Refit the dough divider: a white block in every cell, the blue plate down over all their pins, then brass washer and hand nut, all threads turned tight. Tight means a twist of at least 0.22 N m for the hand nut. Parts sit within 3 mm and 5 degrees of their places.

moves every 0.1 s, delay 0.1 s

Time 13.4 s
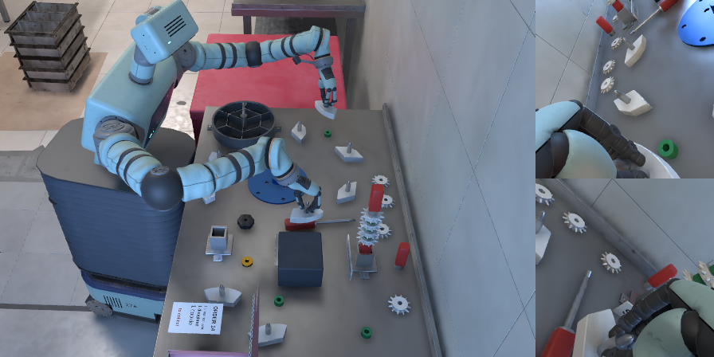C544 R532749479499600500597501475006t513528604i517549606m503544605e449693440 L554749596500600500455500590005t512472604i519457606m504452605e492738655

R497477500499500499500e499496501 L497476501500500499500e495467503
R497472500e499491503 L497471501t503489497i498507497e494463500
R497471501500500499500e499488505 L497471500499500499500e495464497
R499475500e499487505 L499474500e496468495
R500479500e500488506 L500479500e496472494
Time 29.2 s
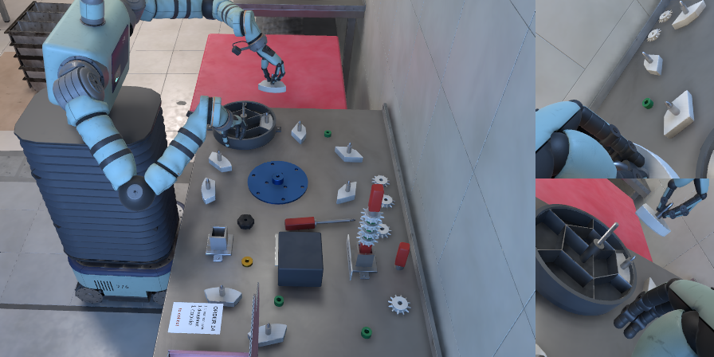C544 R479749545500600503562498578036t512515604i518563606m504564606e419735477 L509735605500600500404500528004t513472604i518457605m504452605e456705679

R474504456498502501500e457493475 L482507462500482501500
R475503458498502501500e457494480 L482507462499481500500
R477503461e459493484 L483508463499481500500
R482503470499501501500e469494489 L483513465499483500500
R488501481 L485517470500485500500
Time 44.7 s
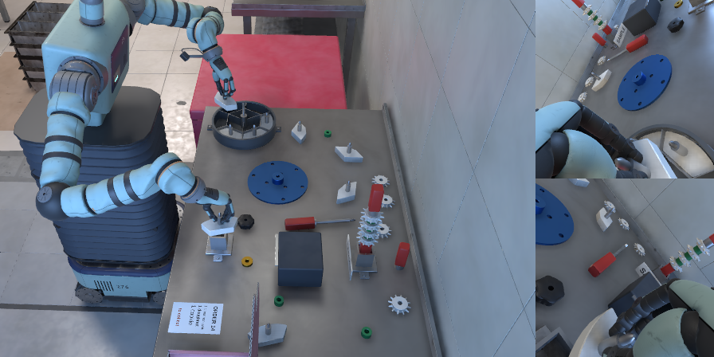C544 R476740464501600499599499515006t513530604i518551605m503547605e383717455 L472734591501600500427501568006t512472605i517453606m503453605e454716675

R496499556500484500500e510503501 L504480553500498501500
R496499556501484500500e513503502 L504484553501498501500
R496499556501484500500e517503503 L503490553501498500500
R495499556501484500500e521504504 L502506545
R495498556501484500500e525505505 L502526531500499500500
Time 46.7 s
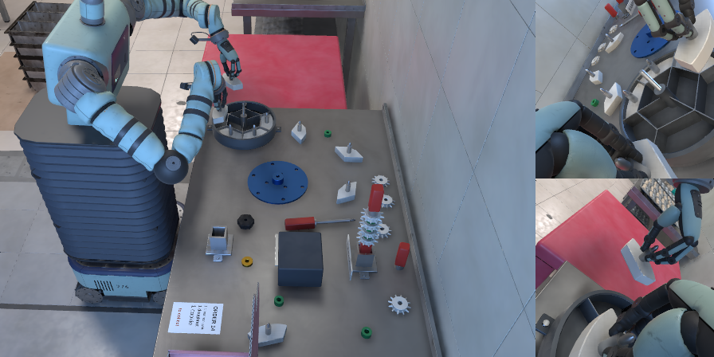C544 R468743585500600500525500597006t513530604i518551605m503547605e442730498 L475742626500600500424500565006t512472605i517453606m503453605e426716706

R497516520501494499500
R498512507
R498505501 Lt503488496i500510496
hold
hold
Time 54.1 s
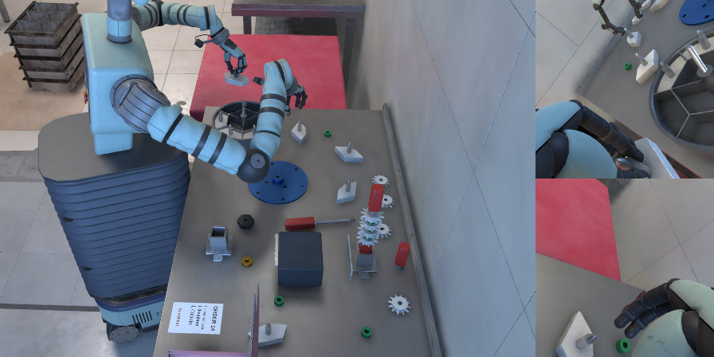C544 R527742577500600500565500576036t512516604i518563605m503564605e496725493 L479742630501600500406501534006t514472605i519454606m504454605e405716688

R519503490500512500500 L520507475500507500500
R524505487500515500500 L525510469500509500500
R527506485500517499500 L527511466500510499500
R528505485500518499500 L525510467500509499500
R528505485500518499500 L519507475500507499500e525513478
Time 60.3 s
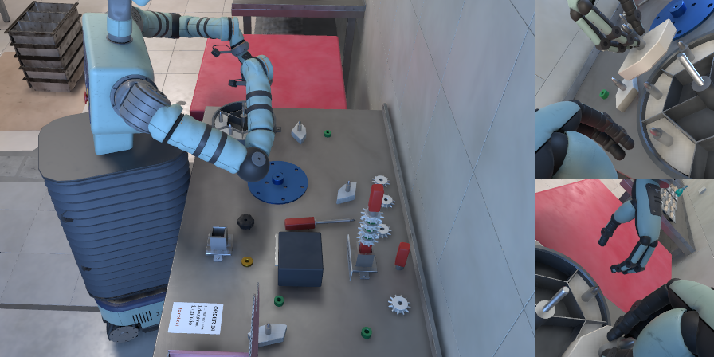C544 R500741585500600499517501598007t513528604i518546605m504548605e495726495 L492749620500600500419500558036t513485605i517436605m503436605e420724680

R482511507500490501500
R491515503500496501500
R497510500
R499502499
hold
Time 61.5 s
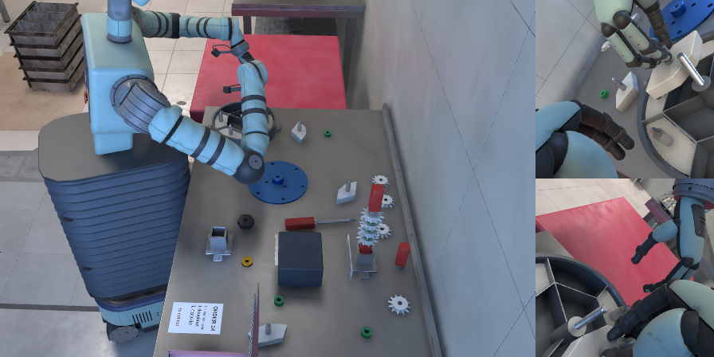C544 R493747588500600499505501600007t513528604i518546605m504548605e492732498 L492749620500600500419500558036t513485605i517436605m503436605e420724680

R499505498501501500500
R498513498502502500500
R498517499
R498518499
R499517499
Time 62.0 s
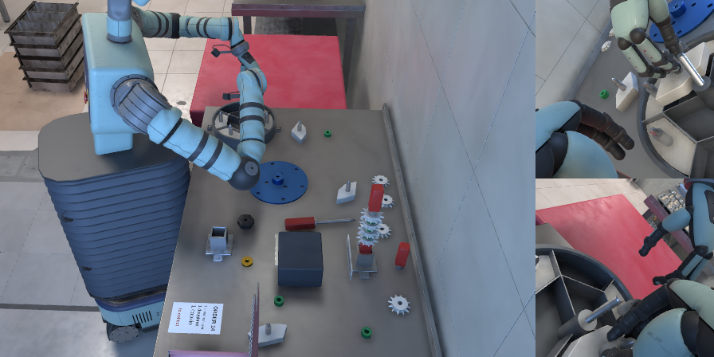C544 R493754588499600500506500600007t513528604i518546605m504548605e489736497 L492749620500600500419500558036t513485605i517436605m503436605e420724680

R499515499e489513499
R499511500e491511500
R499507500
R499503499
hold
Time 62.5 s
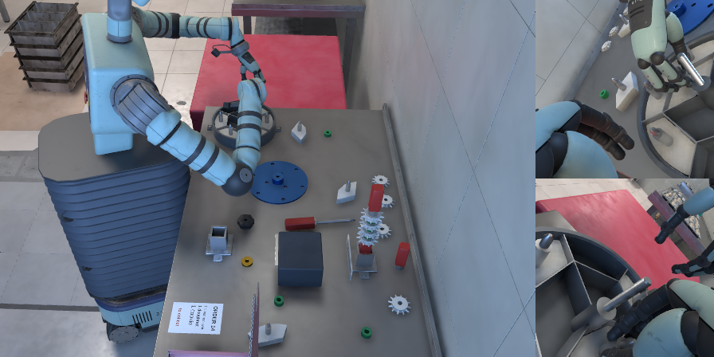C544 R493761588499600500507500600007t513528604i518547605m504548605e485741496 L492749620500600500419500558036t513485605i517436605m503436605e420724680

hold
Rt501508498i500495499m500497499
R500496499t500503499i500498499m500499499 L500499498500501500500
R500492499t500499500i500501500m500501500 L507500493501504500500
R499488500t500499500m500501500 L515500485501507500500
R499481499t500498500i500502500m500502500 L524500476500511500500
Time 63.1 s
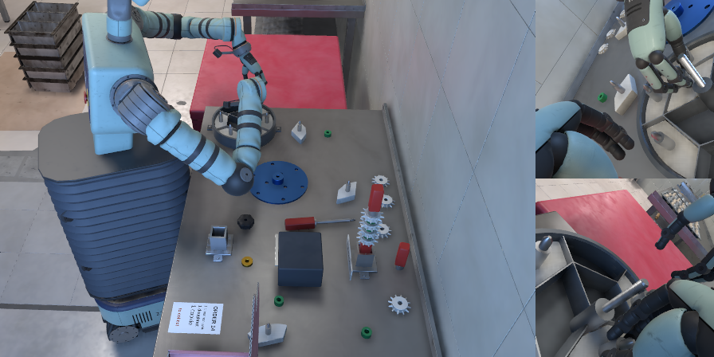C544 R493759588500600500506500600009t513527605i518548606m503549605e485740496 L495749618500600500421500562036t513485605i517436605m503436605e422724679

R501475498501501500500t500498500i500502500m500503500 L532501470500515500500
R507471491501503500500t500495500i500507500m500507500 L536502466500518499500
R515472483500506500500t500490500i500513500m500512500 L537502464500518499500
R524483473500511500500t500490500i500513500m500512500 L538501464500518499500e541498457
R532494465500514500500t500493500e496496470 L538501464500518499500
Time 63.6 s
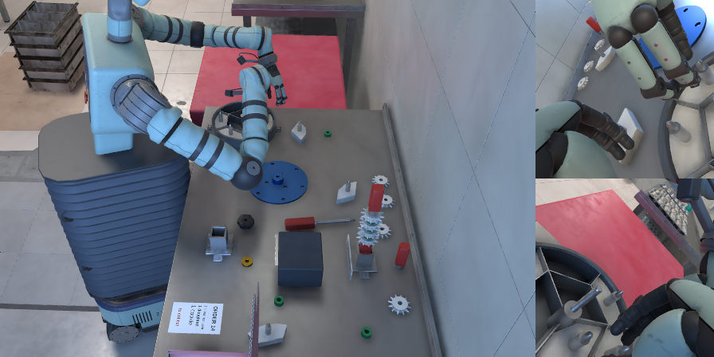C544 R498747583500600501514499599025t513520605i518557606m503558605e491732494 L514751601499600500444499583036t513485605i517436605m503436605e442724664

R536500461500515500500e491498469 L536501465500518499500
R536502461499515500500e490497470 L533501468500516499500
R535503462499515499500e491497474 L525501476500512499500
R535503462500516499500e491497476 L516500484500508499500
R535502462499516500500e491496479 L507498493500504499500
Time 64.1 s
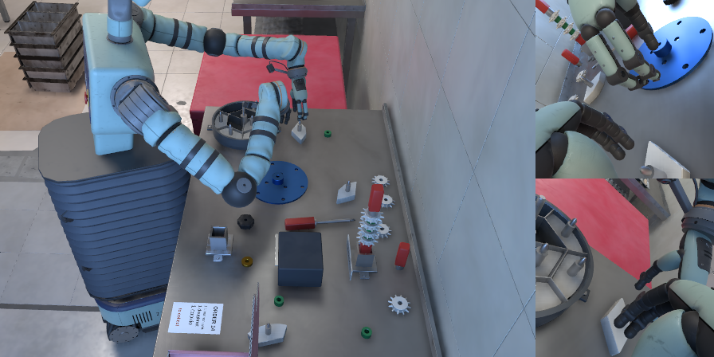C544 R518748562500600501541499591036t513515605i518563606m503564605e487730477 L532753585499600500470499595036t513485605i517436605m503436605e461718639

R535502463499515500500 L501498499
R535502464499515499500
R535502463499515499500
R536502462499516499500
R536503462500516499500
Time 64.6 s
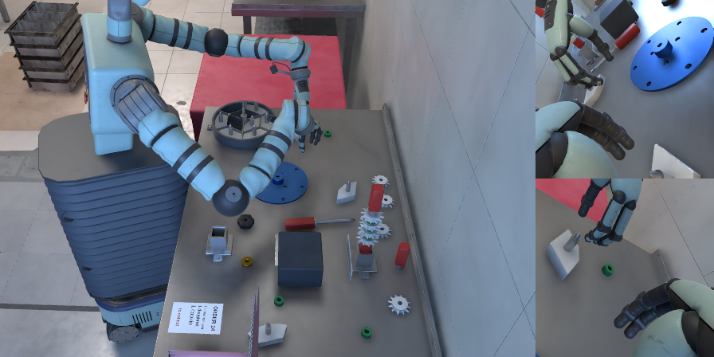C544 R539750540500600500566500575036t513515605i518563606m503564605e483727466 L533753584500600501472499596036t513485605i517436605m503436605e462716635

R535503463500515500500e499499497
R535501463499515500500e502499501
R534501465499515499500
R530501468499514499500
R523501476499510499500
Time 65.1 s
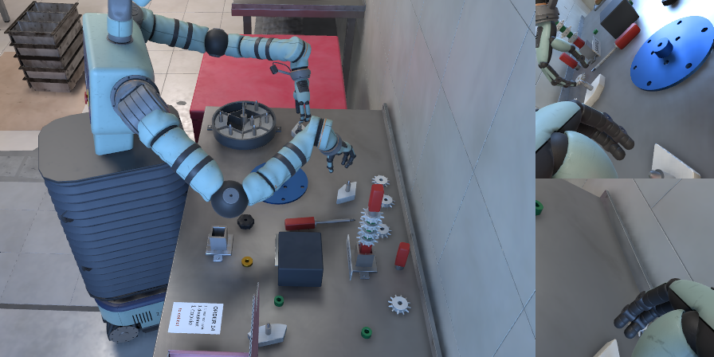C544 R559752520500600500585500553036t513515605i518563606m503564605e482725464 L533753584500600501472499596036t513485605i517436605m503436605e462716636

R515500484499507499500
R507498493
hold
hold
R498499501
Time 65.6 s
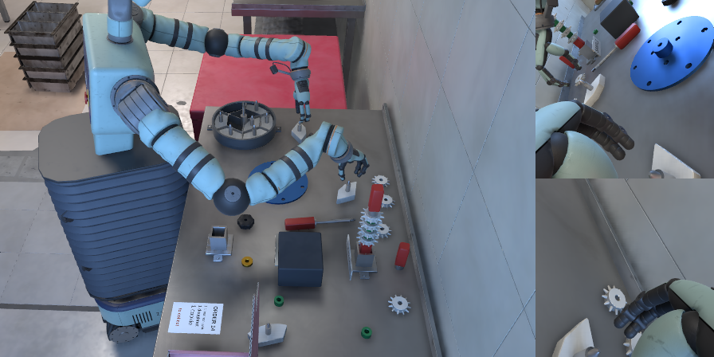C544 R565752513500600500589500545036t513515605i518563606m503564605e484724464 L533753584500600501472499596036t513485605i517436605m503436605e462716636

hold
hold
R498497502 L498498501
L498498502
L498498502
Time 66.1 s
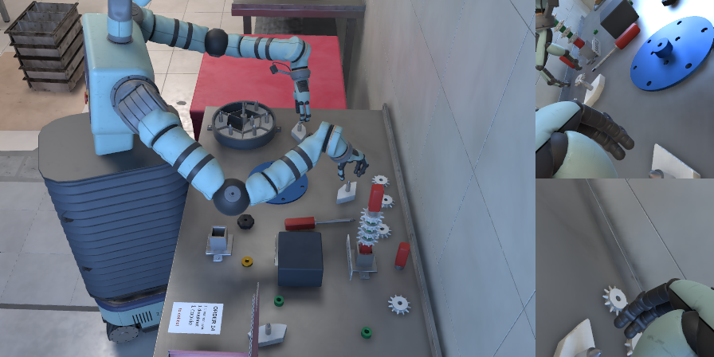C544 R565753514500600499589500545036t513515605i518563606m503564605e484724464 L533753584500600501472499596036t513485605i517436605m503436605e462716636

hold
hold
R499505501501501500500t500507500i499494500m500495500 L497504500499500500500t500494500i500504500m500505500
R499512501 L497511500
R499516501i500494500m500495500 L498516500i500504500m500505500
R498517501t500505500i500494500m500495500 L498517500t500495500i500504500m500505500
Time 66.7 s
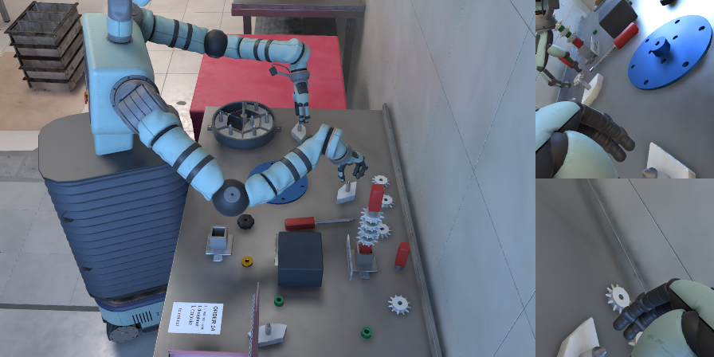C544 R565756514500600500590500544028t513519605i518559606m503560605e483725465 L532755584500600500472500596029t513481605i517439605m503440605e462718636

R498513500t500505500i500494500m500495500 L498514501t500495500i500504500m500505500
R499508500i500494500m500495500 L498509500t500495500i500504500m500505500
R499506501t500504500i500493500m500495500 L498505500t500495500i500504500m500505500
R498504501t500505500i500494500m500495500 L499504501t500495500i500504500m500505500
R498501501t500505500i500493500m500495500 L499502501t500495500i500504500m500505500
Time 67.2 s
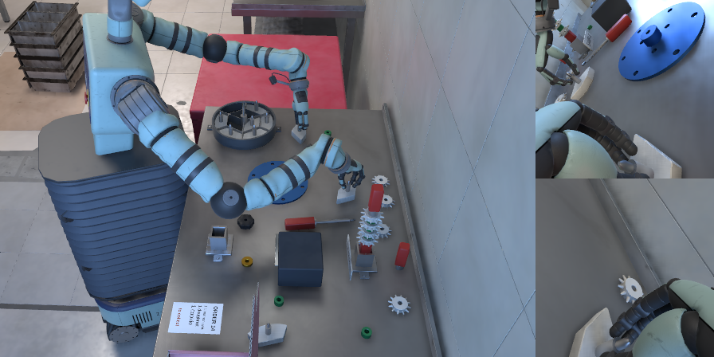C544 R565763514500600500590500544014t513526605i518551606m503554605e482728466 L532763584500600500472500596016t513474605i517444605m503447605e461721634

Rt500503500i500498499m500495500 Lt500494500i500504500m500505500
Rt500500499m500495500 Lt500498500i500504500m500505500
Rt500505498i500495498m500499499 Lt500500499i500505500m500500499
R499497500t501510497i499492498m500499498 L498497500t500495499i500501500m500502499
R498488501500499500500t501511497 L498489501t500490497i500502499m500502499
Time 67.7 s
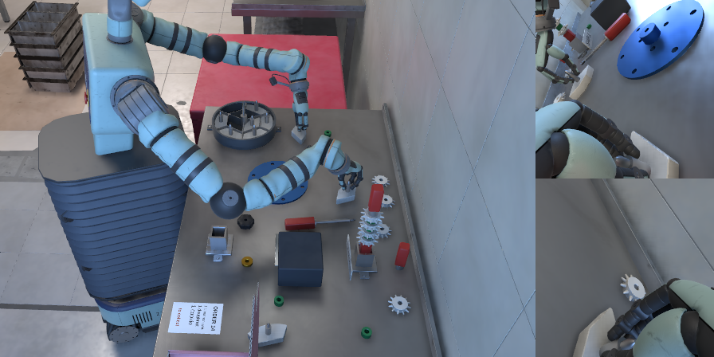C544 R565764514500600500590500544009t513527605i518547605m503548606e481729466 L532764584500600500472500596009t513472605i517449606m503451606e461721634

R496478504500497500500m500498499 L498478501t501486496i500504498m500504499
R488476512500492500500 L497465502500499499500t500490497i500504498
R480478521500486500500 L493456506500497499500t500491497i500506498m501505498
R477482525500482500500t502510497i500492497m501496498 L485458515500494500500t500490497
R476487526500481500500t502511497 L476465524499491501500t500489496i499507498m501506497
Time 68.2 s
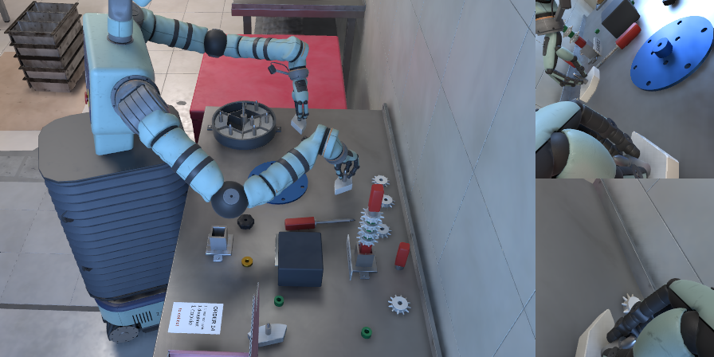C544 R560755519500600500583500555007t512529604i517546606m503550605e482726464 L531750585501600500469500595006t513469605i518448605m503451606e461717639

R476489527500481500500t502512496 L469478531499488501500t500488496
R476489526500480500500e504502507 L465490535500486500500
R476489526500480501500 L463496537500485501500
R476490526500481501500i499492497 L462499537500484501500
R476490526501481500500 L463500538500484501500
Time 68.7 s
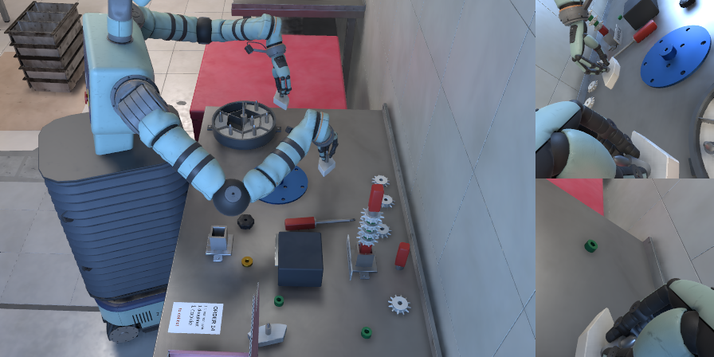C544 R548750533500600500558500582006t513529604i518546606m504550605e484725465 L515740601501600500448501585006t513469605i517449605m503451606e448718662

R476490526501481500500 L463500538500485501500
R476489526500481501500 L463500537500485501500
R476489525500481501500 L463501537500485501500e454499527
R476490525500481500500 L463501537499484501500
R476490525500481500500 L464502537500484501500
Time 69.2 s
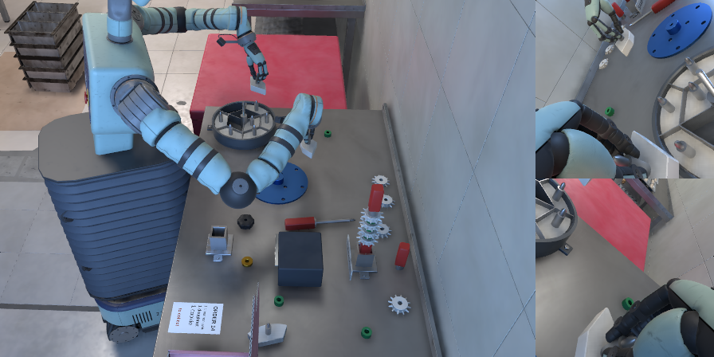C544 R535745547500600500525500597006t513529604i519545606m504550605e488724470 L495741622501600500425501566006t513469605i517449605m503451606e423718681

R477489525500481500500e510500520 L466507534500486501500
R477490525501481501500 L471512529500488500500
R477490525501482501500 L482515518500493500500
R477490525500482500500 L493515507501497501500
R477490525500481500500 L498509502
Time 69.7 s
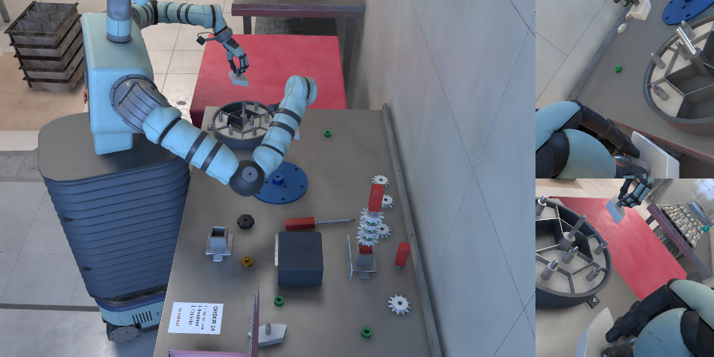C544 R522740561500600500488500599006t513530604i519545606m504550605e493723480 L479746638501600499412501547006t513469605i517449605m503451606e398715689

R477490524500481500500 L499502500
R476489524500481500500
R476489525500481501500 L499498499
R477489525501481501500e507497531
R477490525501482500500
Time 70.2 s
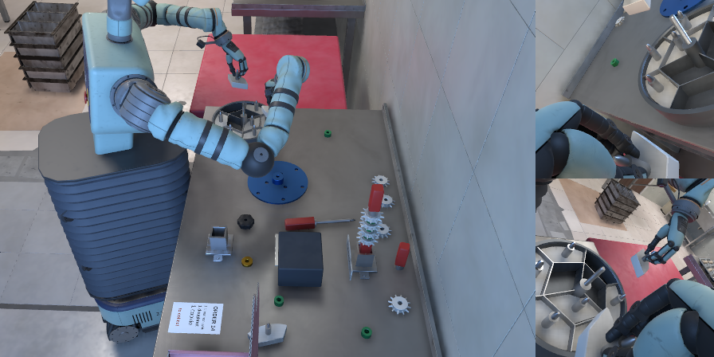C544 R509736576499600499453500588006t513530604i519545606m504550605e499719494 L479749638500600500411500546006t513469605i517449605m503451606e398716689

R477490524500482500500
R476490524500481500500
R476490524501481500500
R476491524501481500500
R476497524500481500500
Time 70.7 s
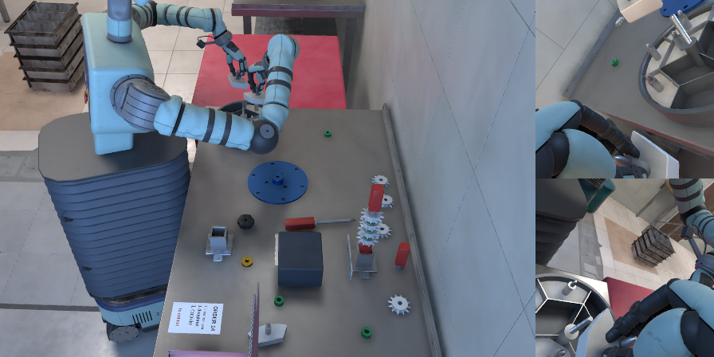C544 R497731590500600500425500566006t513530604i518545606m504550605e502715511 L479749638500600500411500546006t513469605i517449605m503451606e398716689

R478507523500483500500
R484524517500488500500t503511497m500494498e488516525
R490537509501492500500
R495533502
R498522499
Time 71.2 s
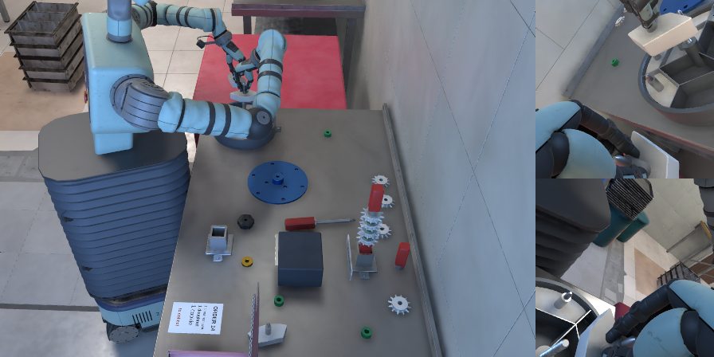C544 R487741601499600499409500542005t513530604i518545606m504549605e497719526 L479749638500600500411500546006t513469605i517449605m503451606e398717689

R499511498
hold
hold
hold
hold
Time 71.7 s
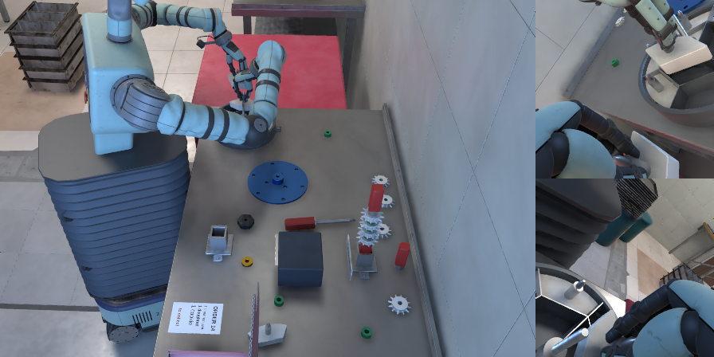C544 R486747601499600500409500542005t514530605i518545606m503549605e495723526 L479749638500600500411500546006t513469605i517449605m503451606e398716689

hold
R500498497t500511496 L500498498
L500498497
R500498498
hold
hold
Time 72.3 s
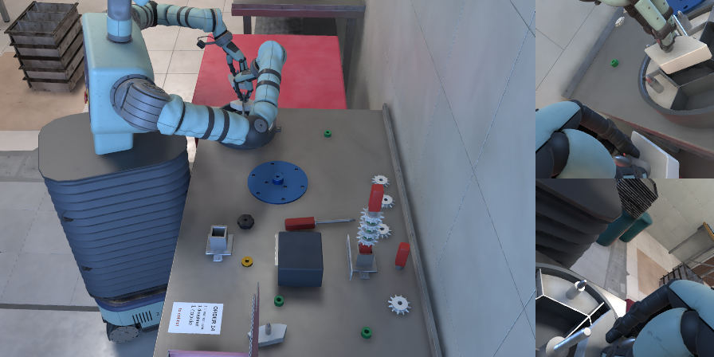C544 R487747600499600500409499542005t514530604i518545606m503549605e495723525 L479749638500600500411500546006t513469605i517449605m503451606e398717689

R498503498500498500500
R498508498500496500500
R498512498500496500500
R499514498
R499515498
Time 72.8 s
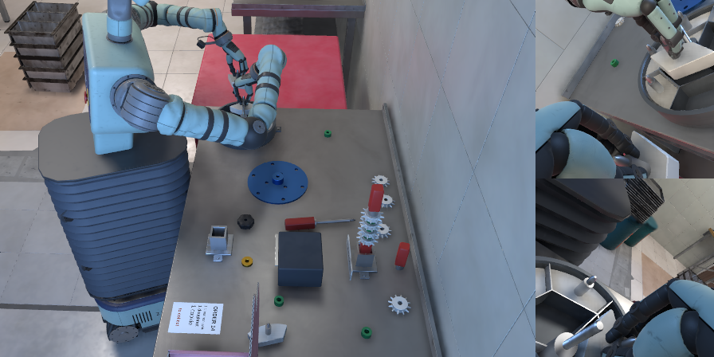C544 R486752600499600500407499538005t514530604i518545605m503549605e494725526 L479749638500600500411500546006t513469605i517449605m503451606e398717689

R499515499
R499512499
R499510499
R499507499
R499505499
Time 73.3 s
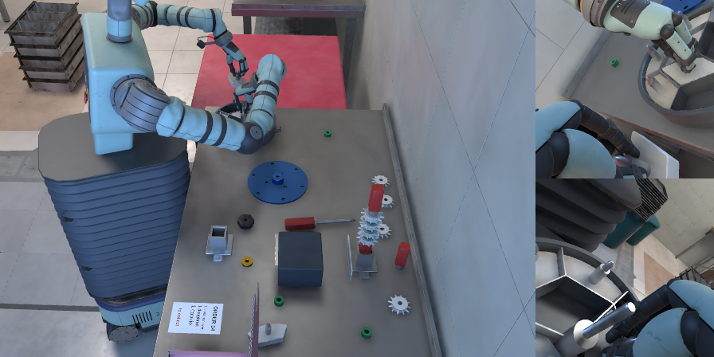C544 R486760600499600500407499538005t514530604i518545605m503549605e491729525 L479749638500600500411500546006t513469605i517449605m503451606e398717689

hold
hold
hold
Rt500506499i499497499m500497499
R499497498t500499500i500499500m500499500
R499493498i500501500m500501500 Lt500489497i500508498
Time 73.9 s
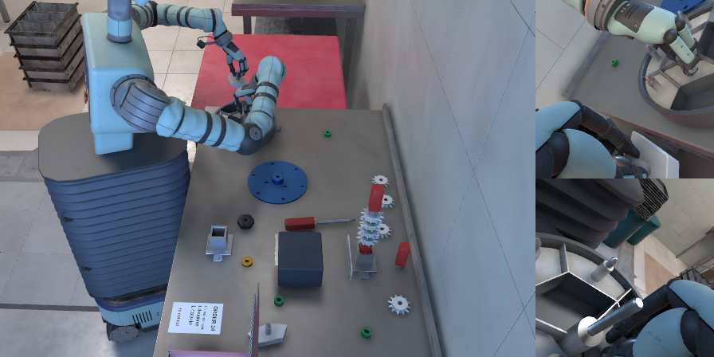C544 R486761600499600500407499538005t514529604i518545605m503549605e491730525 L479749638500600500411500546006t513469605i517449605m503451606e398717689

R500488499t500499500i500502500m500502500
R500481499t500499500i500503500m500503500e504492503
R499473499t500498500i500504500m500503500e507488503
R500465497t500492500i500511500m500508500e511481501
R502459493500502500500t500487500i500516500m500513500e514477496 L500496499
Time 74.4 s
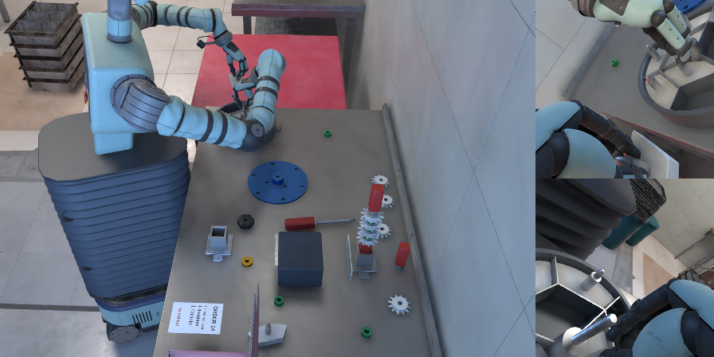C544 R486753600499600500407500538011t513527605i518548606m503552606e493726526 L479749638500600500411500546006t513469605i518450605m503451605e398717689

R507465479500507500500t499483500i500518500m500516500e514483479 L500488497
R512476463500512500500t499482500i499519500m500517500e512493462 L499479492500501500500
R515490454500515501500t500488500m500511500e505503451 L499474476500505500500
R517502450500516501500e498509447 L499475461500508500500
R518508449500516500500e493510446 L498478451500510500500
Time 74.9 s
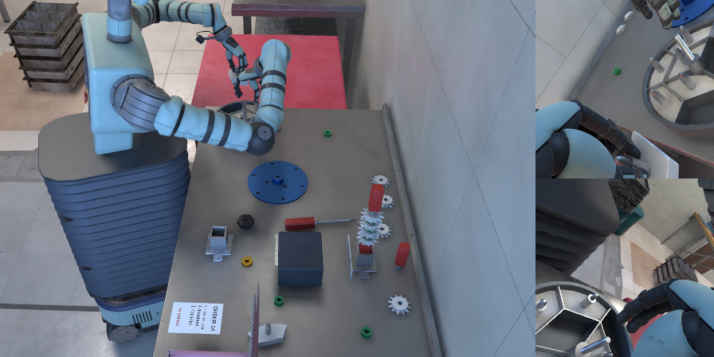C544 R491739586500600500415500552053t513507605i518572606m503573606e499720510 L479742633500600500413500549006t513469605i518450605m503451605e403713689

R517510451499516500500e489509448 L498481448499510500500
R517511451499516500500e485508450 L498483447499510500500
R517510451499516500500e481506452 L498485446500511500500
R517510451499516500500e479504455 L498491446500511500500
R517510451500516500500e477503458 L498501449499510500500
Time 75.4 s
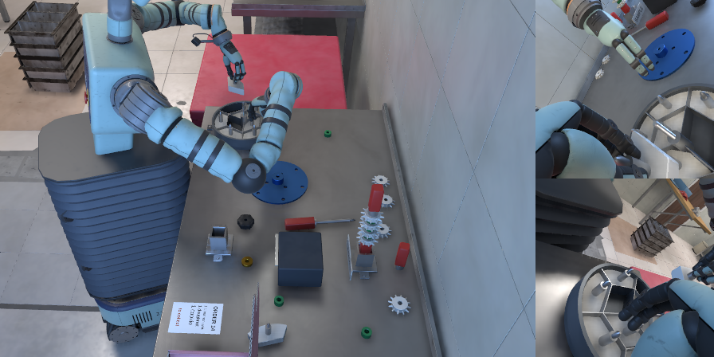C544 R502744559500600500435500576057t513504605i517574606m503574606e492725481 L479732605500600500424500565006t513469605i518450605m503451605e428712681

R516510452500516500500e475502461 L499520463499507500500
R516511453499516500500e475501466 L499534479499504499500
R515515458499514500500 L498532492499502499500
R512519465499512500500 L498523499
R507519478499508499500 L499511501
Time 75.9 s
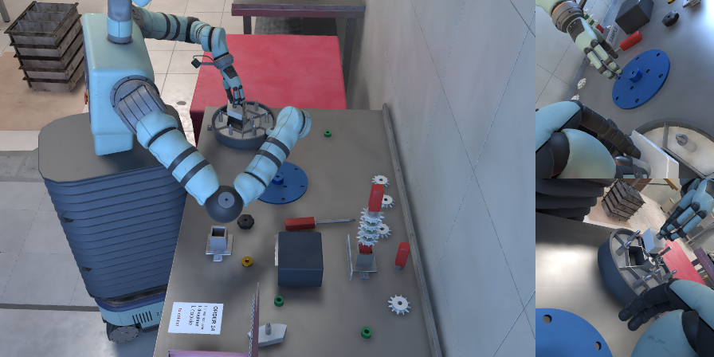C544 R511752533499600501461499592057t513504605i517574606m503574606e478727459 L479744588500600500432501574006t513469605i518450605m503451605e437724670

R502517492 L499502501500500500500
R500509499
R499502500499500500500
hold
Lt501488495m500505498
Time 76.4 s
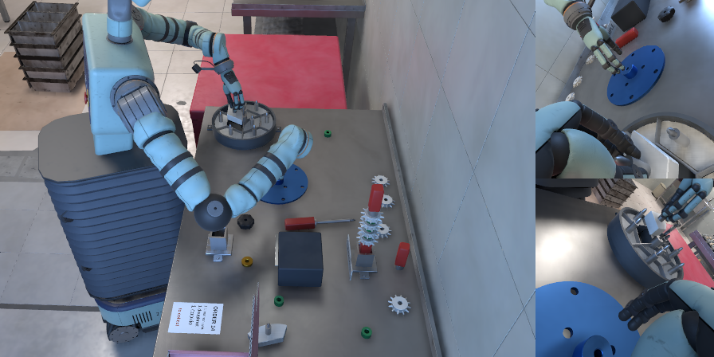C544 R514759527500600500468500595057t513504605i517574606m503574606e473729457 L479747588500600500432501574006t513469605i518450605m503451605e435726670

hold
hold
R499498502 L499498501
R498498503 L498498502
hold
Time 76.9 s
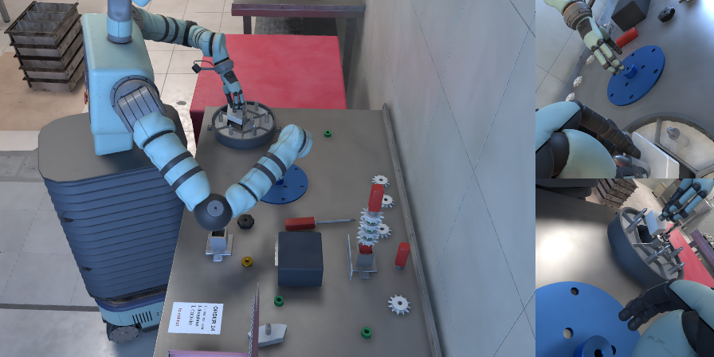C544 R513759527500600499468501595057t513504605i517574606m503574606e473729457 L479747588500600500432501574006t513469605i518450605m503451605e435726670

hold
hold
R499507500501500500500 L499503501500501498500
R500516500 L499509502500502496500
R500517500 L499513502499501496500e485517497
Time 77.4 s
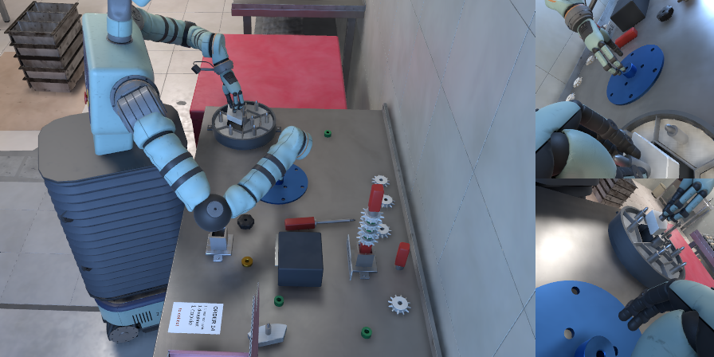C544 R513762527500600500467500595057t513504605i517574606m503574606e472730457 L479749589502600500433502574006t514469604i518450605m503451605e434727670

R499515500 L499515501
R498512501e495511506 L499516501500500499500
R499507501 L499515500t500489497i499507497
R500503500 L499513500
L499511500
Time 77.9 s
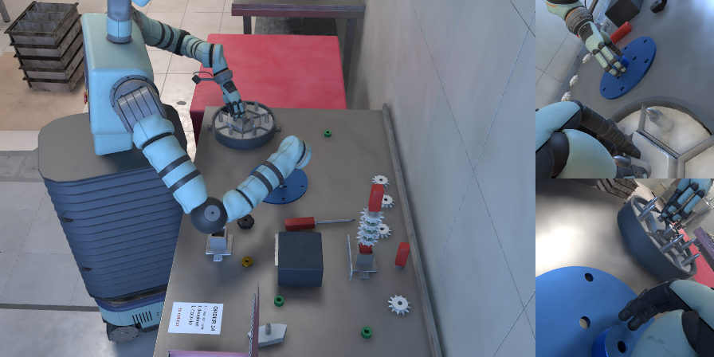C544 R513769528500600500467500595057t513504605i517574606m503574606e470736460 L479758589505600499434504575006t514470605i518450605m503452605e427735669

L499509500
L499506500
hold
hold
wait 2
Ri500499500m500497500 Lt500491497i500505498m500503499
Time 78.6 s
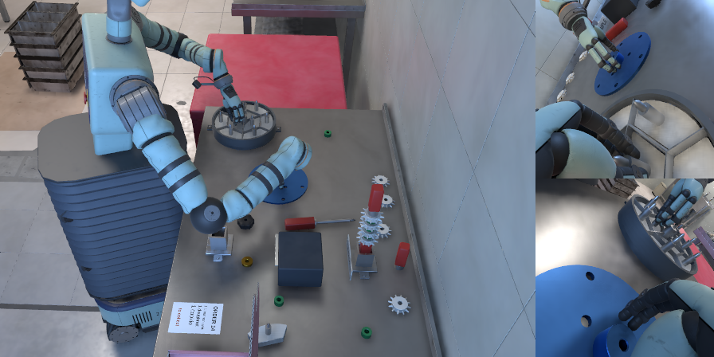C544 R513769527500600500467500595057t513504605i517574606m503574606e470736460 L478761589505600499434504575006t513470605i517450605m503452605e425737668

Rt500503500i500497500m500495500 Lt500497499i500502499m500501499
Lt500501500i500499500m500499500
Ri500497500m500495500 Lt500501500i500499500
Rt499503500i500497500m500495500 L499500501t500502500i500498500m500498500
Ri500497500m500494500 Lt500502500i500498500m500497500
Rt500503500i500497500m500494500 Lt500507500i500494500m500493500
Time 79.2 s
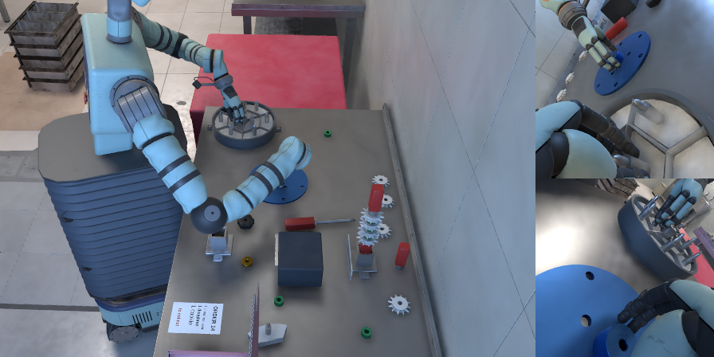C544 R514769527500600500467500595050t513507605i517571606m503568606e470736460 L479762589505600499434504575010t514472605i518448605m503451605e424737668

Rt500503500i500496500m500494500 Lt499511499i500488500m500489500
Ri500495500m500494500 Lt499512499i500488500m500488500
Rt500503500i500495500m500494500 Li500493500
Rt500504499i500494499m500499499 Li500499500
Rt500504499i500493499
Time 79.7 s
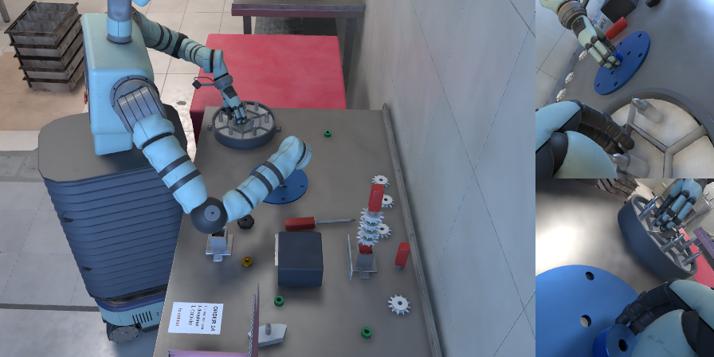C544 R514769528500600500467500595039t513511605i517565606m503560606e470736460 L478762589505600499434504575034t513484604i518435605m503438605e424737668

Rt500505500i500494500
Rt500505500
Rt500501500i500501500
Rt501510498i500494498m500497499
Rt502520495i500487496m500493498
Rt502526492i500483494m501491497
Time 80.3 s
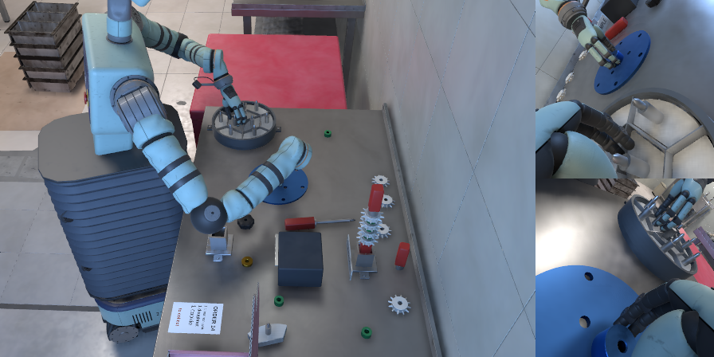C544 R514769527500600500467500595031t513516604i517559605m503559605e470736460 L479762589505600499434504575036t512485604i518437605m503436605e424737668

R498497502500501500500
R497490507500503500500t502526492i499482494m501490497 L499499500
R496480513500506500500
R496469521500510499500t503526492i499482495
R495459528500512499500m500491497
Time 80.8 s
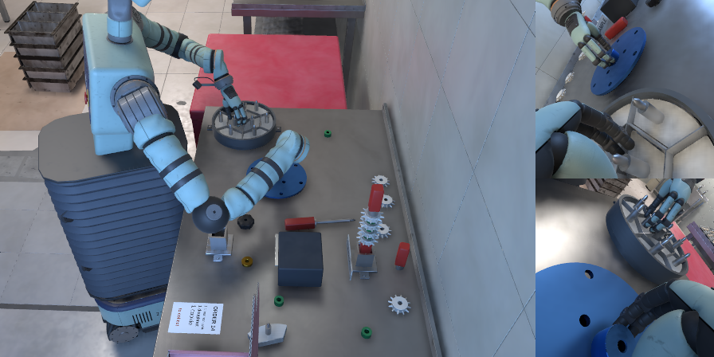C544 R513764531500600500474500597029t512517604i518558605m504558605e471735460 L479762589505600499434504575036t512485604i518437605m503436605e424737668

R493455531500514500500e520487509
R493454532501515500500
R493454533501515500500
R493454532500515500500
R494454532500515500500e529477521
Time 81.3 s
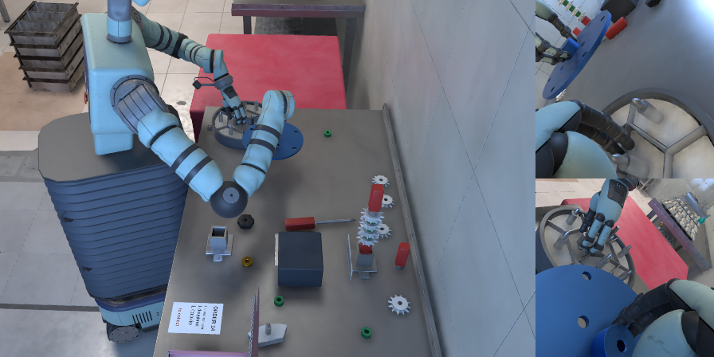C544 R510741549500600500501500600029t512517604i519558605m504558605e482726464 L479762589505600499434504575036t512485604i518437605m503436605e424737668

R494455532501515500500e529476525
R493455532501514500500
R493454532501514500500
R493454532501515500500
R493454532501515500500
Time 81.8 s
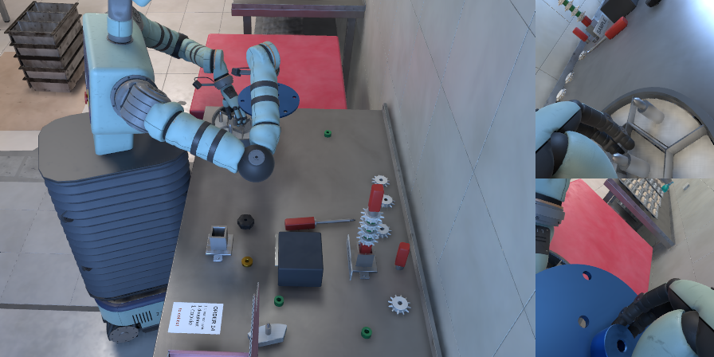C544 R507717567500600500529500596029t512517604i519558605m504558605e498709478 L479762589505600499434504575036t512485604i518437605m503436605e424737668

R493454532501515500500e517459538
R493454532501515500500t504527492 L499497500
R493454532501515500500 L499493500
R492454532500515500500 L499488500
R492454532501515500500 L499481499
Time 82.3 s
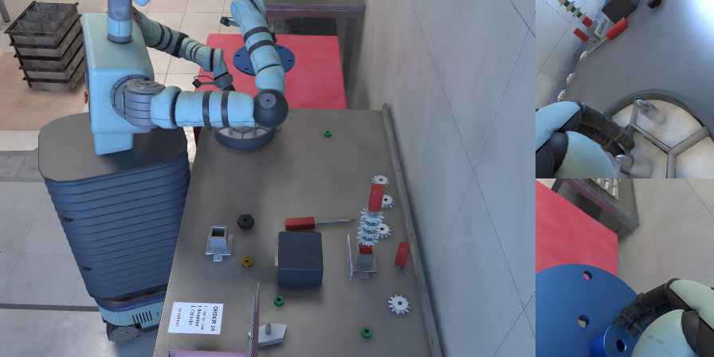C544 R504694585500600499555501583028t513517604i519558605m504558605e506683498 L479760589505600499434504575036t512485604i518437605m503436605e425737668

R493454532501514499500e492456539 L500475499
R493454531501514499500e488460540 L506473498500494501500
R493454531501515499500e482459538 L513473496500488502500e514492498
R493454531501515499500 L518472495500485502500e528484490
R493454530501514499500 L519471495501484502500
